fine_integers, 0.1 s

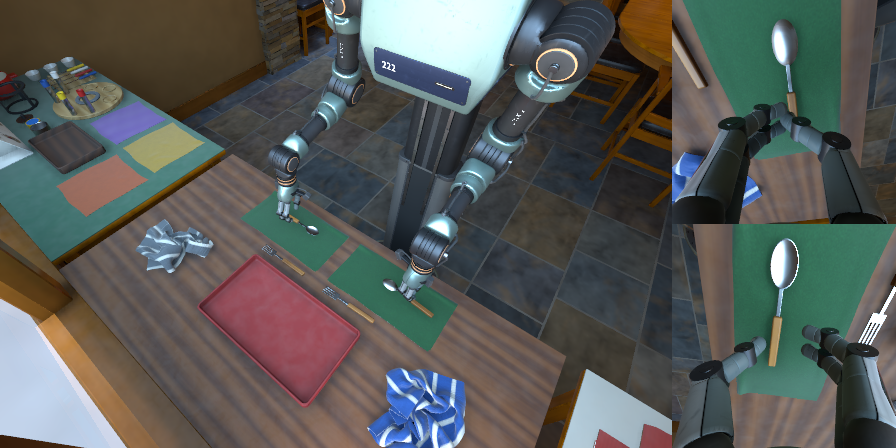R 288 -293 844, 0 0 -100, 98 22 0, 39, tips 0 -29 146, 12 28 146, -12 27 146. L 301 190 852, 0 0 -100, -96 27 0, 0, tips 0 5 145, 12 -4 146, -12 -4 146. Base. Camera 779 292 1724, -49 -39 -78, -62 78 0
28800,-29299,84441,19643,24467,33,3928,0,-2897,14550,1151,2775,14643,-1152,2707,14636,30131,19005,85173,-18960,25047,61,0,0,463,14501,1151,-450,14646,-1152,-401,14618,0,0,0

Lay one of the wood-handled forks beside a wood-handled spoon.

29084,-29200,85215,19147,24859,43,4002,0,-2953,14547,1151,2843,14637,-1151,2779,14632,30136,19014,85172,-18957,25044,63,0,0,330,14469,1151,-358,14632,-1152,-225,14543,5,2,0
